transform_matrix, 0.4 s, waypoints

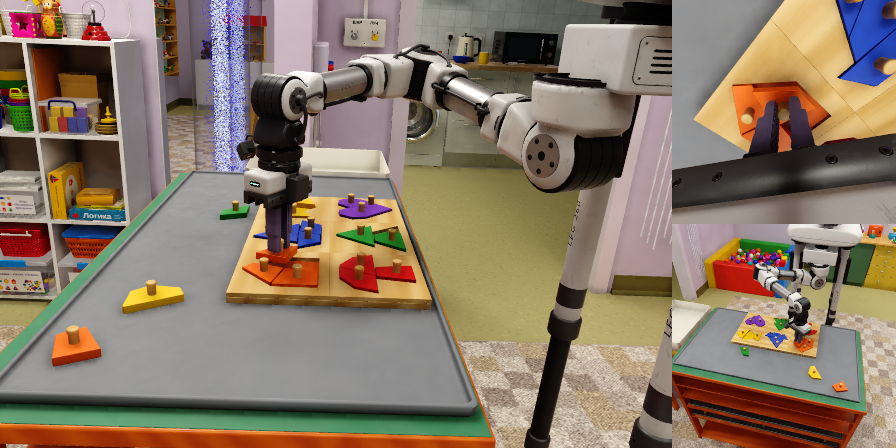R 659 -35 61, 0 0 -100, -54 -84 0, 13. Base. Camera 590 780 388, -2 -94 -34, -100 1 4
matrix: 0.840 -0.543 -0.002 0.659 -0.543 -0.840 0.004 -0.035 -0.004 -0.003 -1.000 0.061; gripper: 0.013
base: 0.000 0.000 0.000

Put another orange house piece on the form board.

matrix: 0.840 -0.542 -0.001 0.659 -0.542 -0.840 0.004 -0.034 -0.003 -0.003 -1.000 0.053; gripper: 0.000
